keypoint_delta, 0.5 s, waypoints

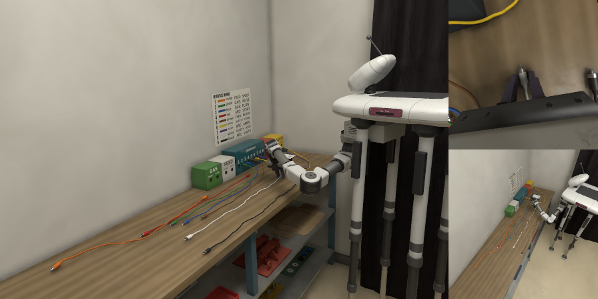R 289 653 1766, 26 91 33, 79 0 -61, 24. Base. Camera 668, -2 26 97, 100 7 0

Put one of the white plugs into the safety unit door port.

R500494500518500485481500514 B500500500
